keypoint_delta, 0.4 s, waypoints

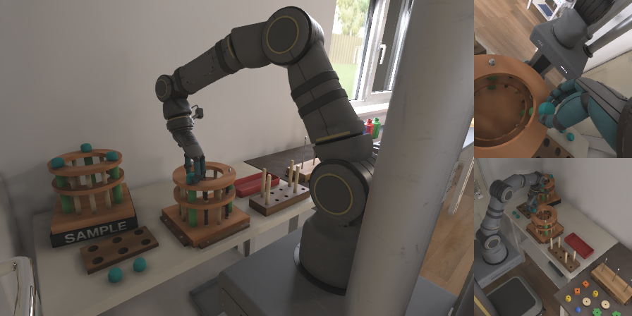R -105 270 604, -13 98 17, 59 21 -78, 23, tips 13 21 104, 20 56 105, 5 57 105. Base. Camera 442, 1 34 94, 100 -3 0

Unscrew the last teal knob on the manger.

R479500495571499523505501497t499498500i500503500m500503500 B500500500
